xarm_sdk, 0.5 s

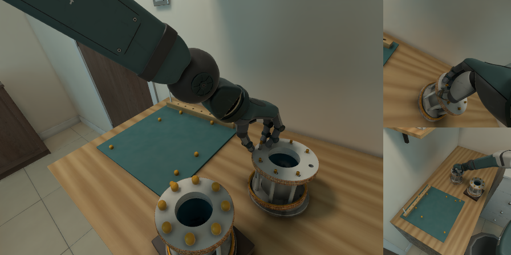R 694 -167 136, 11 -4 -99, 96 -27 12, 21, tips 15 29 124, 21 65 125, 4 65 125. Base. Camera 403 -362 425, 44 70 -57, 79 -61 -13
arm.set_servo_cartesian([693.8, -166.6, 136.0, 173.0, 0.5, 74.4])
arm.set_gripper_position(187)
arm.move_thumb(15.4, 28.7, 124.1)
arm.move_index(21.3, 64.6, 125.0)
arm.move_middle(3.6, 65.1, 125.1)
base.move(0.0, 0.0, 0.0)

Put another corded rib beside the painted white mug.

arm.set_servo_cartesian([696.0, -167.3, 138.0, 173.0, 0.5, 74.4])
arm.set_gripper_position(122)
arm.move_thumb(15.4, 32.7, 124.1)
arm.move_index(21.3, 61.7, 124.9)
arm.move_middle(3.6, 60.0, 125.1)
base.move(0.1, 0.0, 0.0)
